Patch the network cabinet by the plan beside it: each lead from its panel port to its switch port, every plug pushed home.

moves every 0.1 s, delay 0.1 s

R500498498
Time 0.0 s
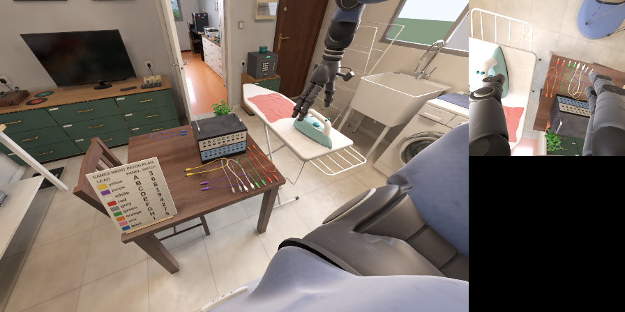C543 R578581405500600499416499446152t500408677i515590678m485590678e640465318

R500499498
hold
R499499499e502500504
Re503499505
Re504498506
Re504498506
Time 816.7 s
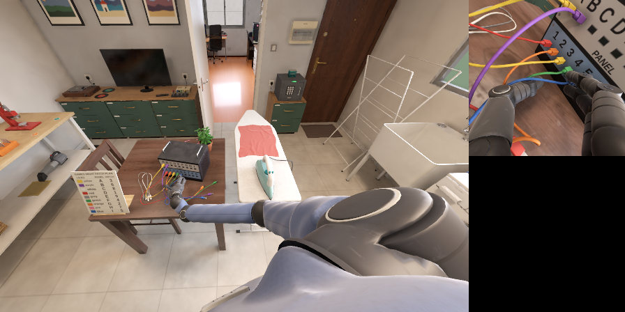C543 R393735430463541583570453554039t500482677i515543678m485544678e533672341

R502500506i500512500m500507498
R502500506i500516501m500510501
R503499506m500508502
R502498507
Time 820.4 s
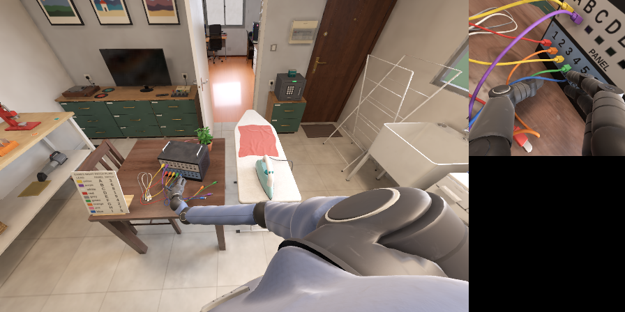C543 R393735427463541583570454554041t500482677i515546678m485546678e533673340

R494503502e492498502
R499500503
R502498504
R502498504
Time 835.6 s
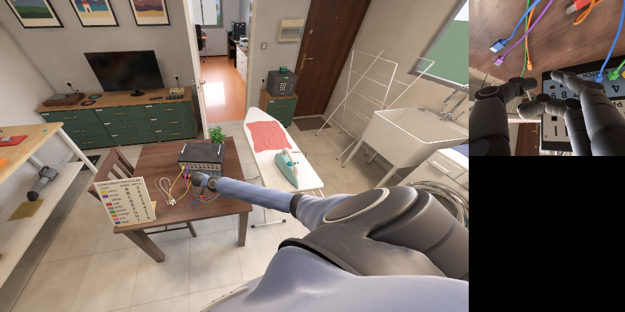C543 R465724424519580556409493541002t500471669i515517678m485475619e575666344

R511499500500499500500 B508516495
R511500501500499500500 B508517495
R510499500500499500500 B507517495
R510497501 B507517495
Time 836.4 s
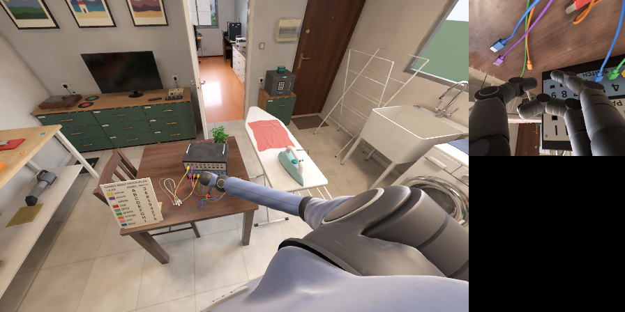C543 R474724425518580557408493539002t500471669i515517678m485475619e583666340

R511499500501499500500 B508517495
R510498500500499500500 B508517494
R511498501500499500500 B508517494
R511498501500499499500 B507517495
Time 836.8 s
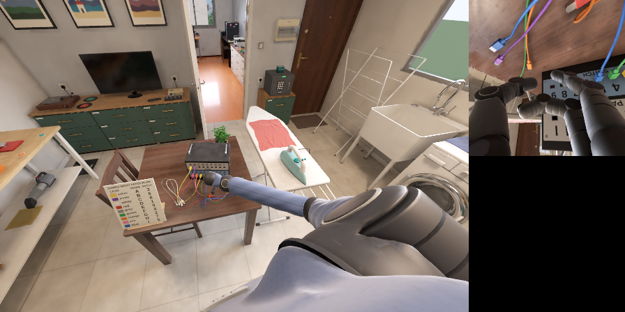C543 R479724426517580557408493537002t500471669i515517678m485475619e588666338

R511498501500499499500 B507517495
R511499500500499500500 B508516495
R511499501501499500500 B508516495
R510499502501499500500 B508517495
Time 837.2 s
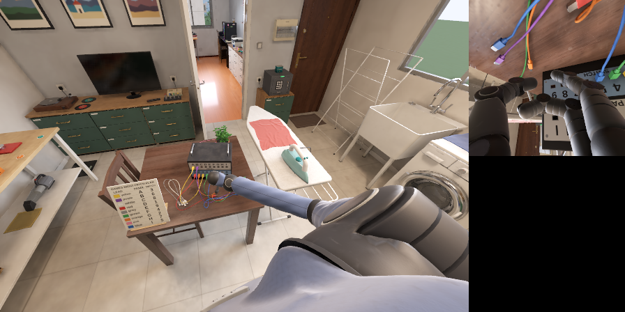C543 R483724427516580557407493536002t500471669i515517678m485475619e592666337

R510498501500499500500 B508517495
R510498500500499500500 B508516495
R511498500 B507516495
R512498502500499500500 B507517495
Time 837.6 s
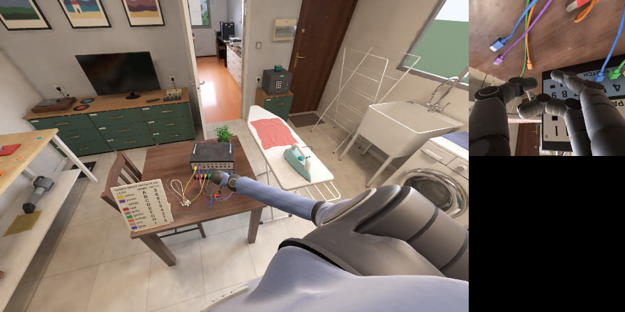C543 R488724428515580558406493534002t500471669i515517678m485475619e595665334

R511499501500499500500 B508517495
R509499501500499500500 B508516495
R510499502 B507516495
R511499501500499500500 B507516495
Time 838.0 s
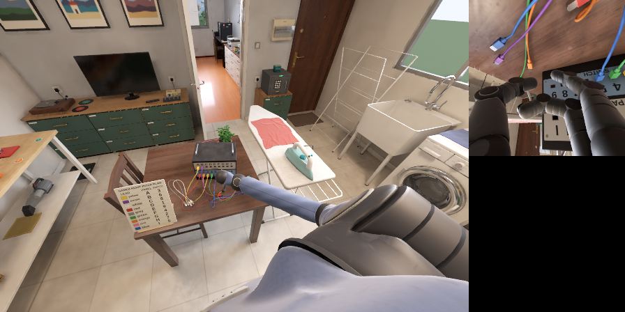C543 R492724429514580558406493533002t500471669i515517678m485475619e598666331

R511498500501499500500 B508516495
R510498501501499500500 B508516495
R509498502 B507516495
R509498501500499500500 B507516495
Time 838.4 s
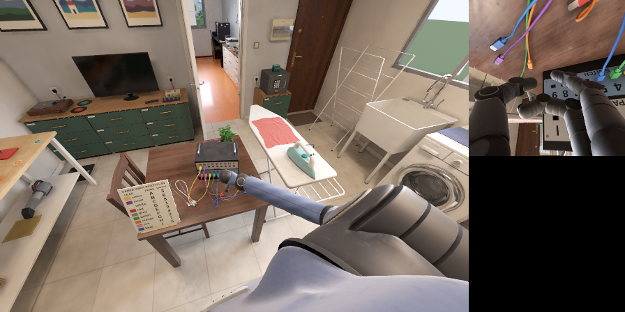C543 R497724430513580558405493532002t500471669i515517678m485475619e601666329

R509498500 B507516495
R510498501500499500500 B507515495
R510499501 B507515495
R510499501500499500500 B507515496
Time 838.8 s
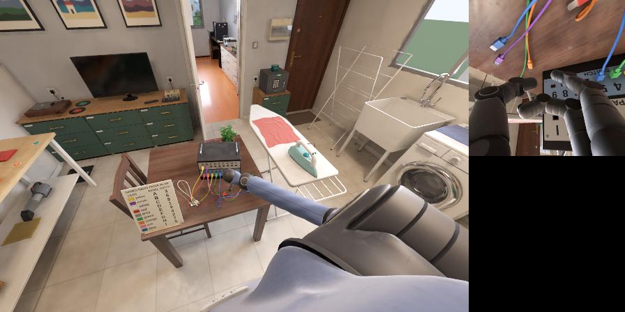C543 R501724431512580558405493530002t500471669i515517678m485475619e604667325

R509499501 B507515496
R509498501501499499500 B507515495
R509499501 B507515495
R509498502500499500500 B507514496
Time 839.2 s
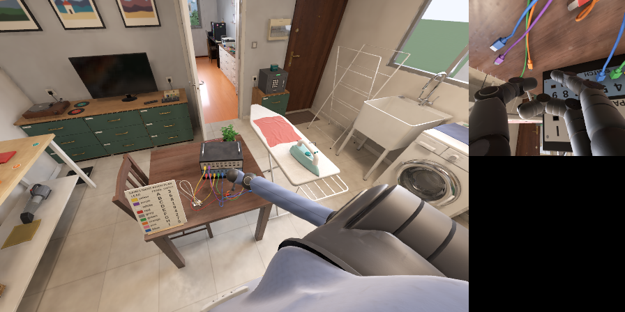C543 R505724432512580559405493529002t500471669i515517678m485475619e607665324

R509499501500499500500 B506514496
R509498501500499500500 B506514496
R509498501 B506514496
R508499501500499500500 B507514495
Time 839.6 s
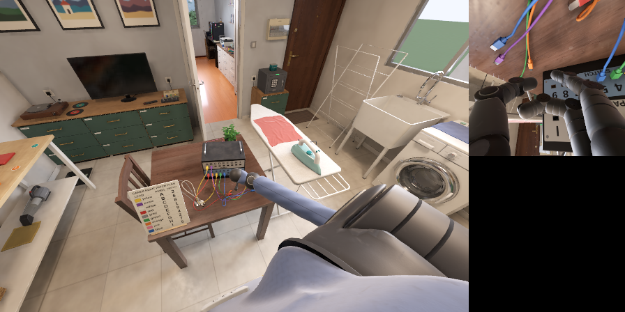C543 R509724433511580559404493528002t500471669i515517678m485475619e608667320

R508499501 B506513495
R508498502 B506513496
R509498501501499500500 B506513497
R508499500 B506513496
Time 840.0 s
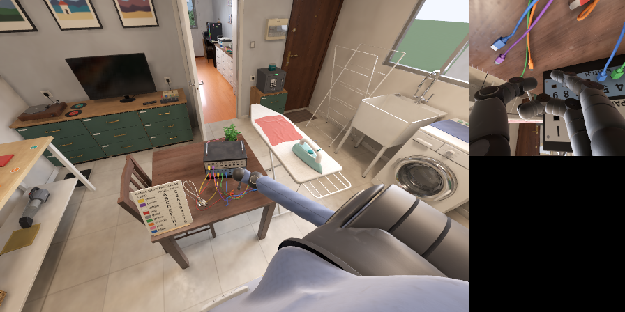C543 R512724434510580559404493527002t500471669i515517678m485475619e610666319

R508498501 B506512496
R507498502500499500500 B506512496
R507498502 B505512496
R507499501 B505512496
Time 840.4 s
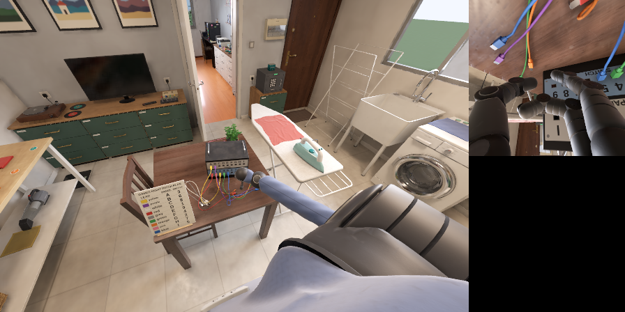C543 R516724435509580559403493525002t500471669i515517678m485475619e611666316

R507498500 B506512497
R507499500500499500500 B506511497
R506499501 B505511497
R507498502 B505511497
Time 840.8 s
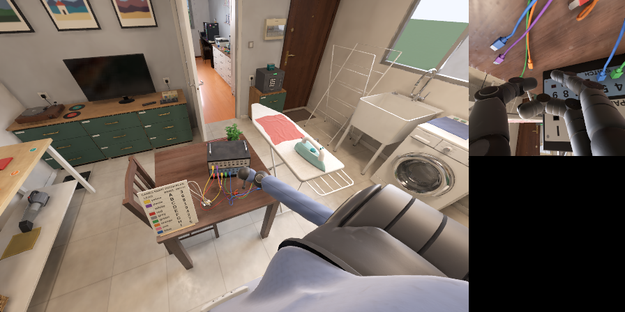C543 R519724436509580559403493524002t500471669i515517678m485475619e613667314

R507498501 B505511496
R506498500500499500500 B504510496
R506498500 B504510497
R506498501 B505509498
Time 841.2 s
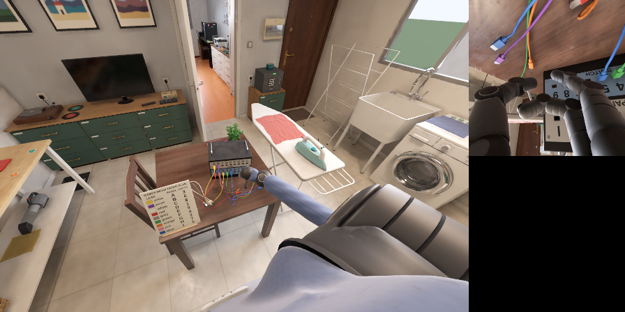C543 R522724437508580559403493523002t500471669i515517678m485475619e613667312

R506498502 B505509497
R505499502 B504509497
R505499500500499500500 B504509497
R505498500 B504509497
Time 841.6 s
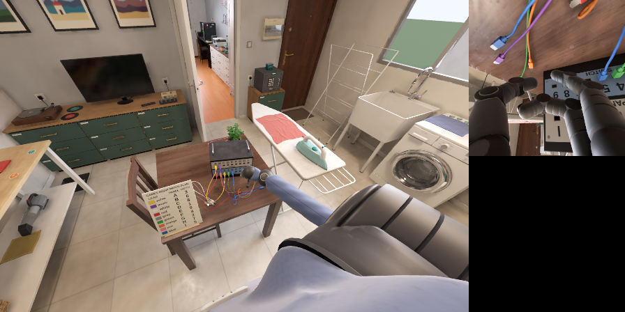C543 R524724438508580559403493523002t500471669i515517678m485475619e614667311

R505498500 B503508498
R505498501 B503508498
R505498500 B504508498
R504498500501499500500 B504507498
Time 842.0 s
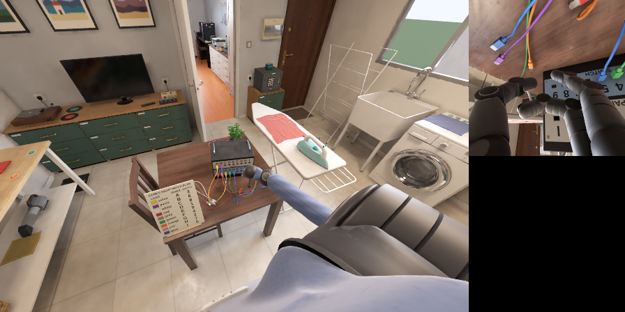C543 R526724439508580559403493522002t500471669i515517678m485475619e614667310

R503499500 B503507498
R504499500 B503506498
R504498499 B503506498
R504498500 B502506498
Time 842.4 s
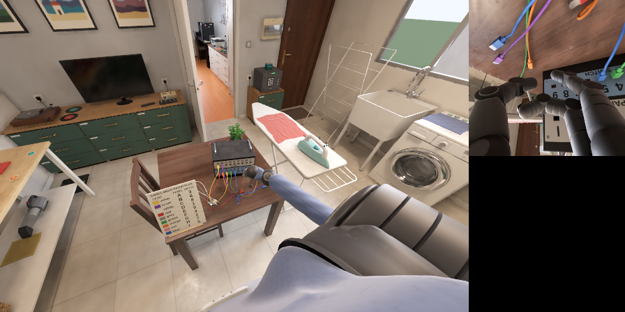C543 R528724439507580560403493522002t500471669i515517678m485475619e616666310

R503498500500499499500 B502506498
R503498500 B503505498
R502498501500500500500 B503505498
R502499501 B502505499
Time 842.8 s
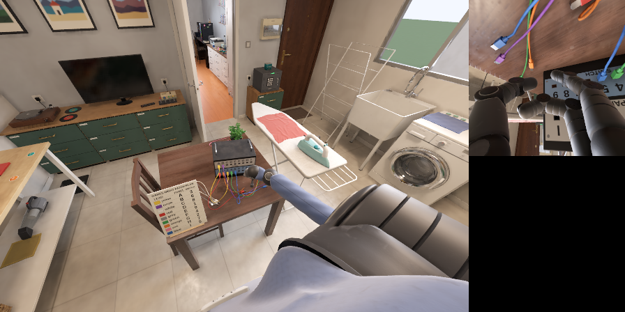C543 R529724440507580560402493521002t500471669i515517678m485475619e616666310

R502498500 B502504499
R502497499 B502503499
R502498499500499500500 B501503499
R502499499 B501503499
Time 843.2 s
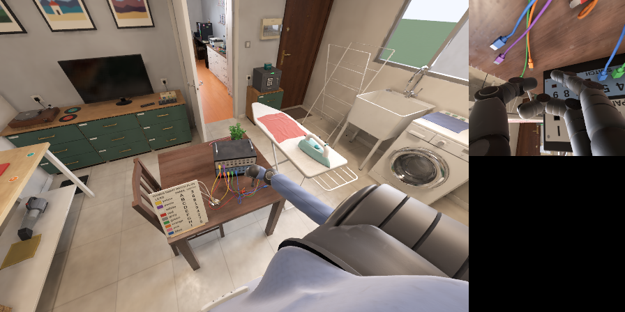C543 R530724440507580559402493521002t500471669i515517678m485475619e617667309

R502498499 B501503499
R501498500 B501503499
R501498500 B501502499
B501502499
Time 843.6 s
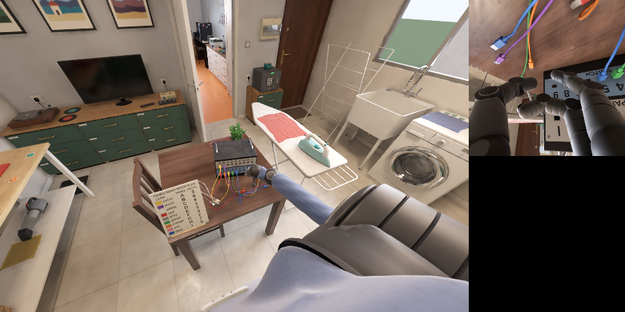C543 R531724441506580559402493520002t500471669i515517678m485475619e617667309

hold
hold
B501501500
R501499499
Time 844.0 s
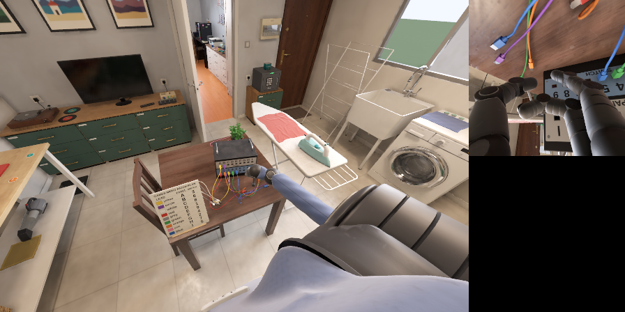C543 R531724441507580559402493520002t500471669i515517678m485475619e616667309

hold
hold
hold
Re496504497
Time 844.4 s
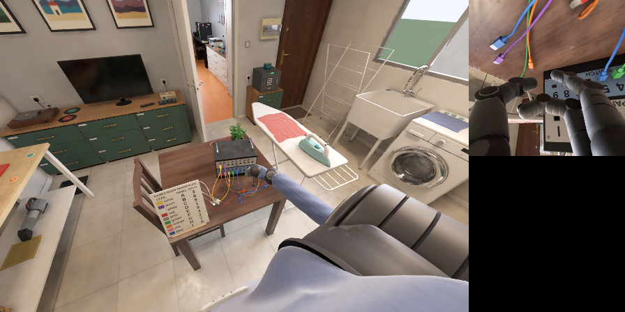C543 R532724441507580559402493520002t500471669i515517678m485475619e617667309

Re488511489
Re481518481
Re477520479
R499499498e478518480
